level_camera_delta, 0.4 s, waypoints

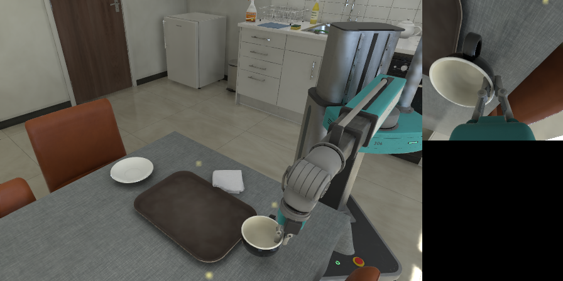R 182 574 466, -14 99 3, 97 14 -19, 5. Camera 655, 1 53 85, 100 -1 0

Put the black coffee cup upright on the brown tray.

R442500533500452500495
